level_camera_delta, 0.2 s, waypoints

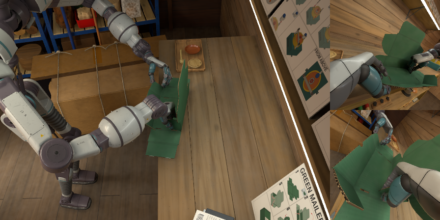R -35 1252 1085, 22 97 -10, 35 2 94, 0, tips 18 40 152, 27 57 152, 10 55 72. L -100 1237 1362, -4 56 -83, -97 17 17, 32, tips 21 -32 153, 30 -84 155, 6 -84 154. Base. Camera 1278, -4 73 68, 100 5 0

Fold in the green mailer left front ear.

R498528497503499505500t507532488i504476486m499500507 L526482478501500500499t500500500i500500499m500500500 B500500500
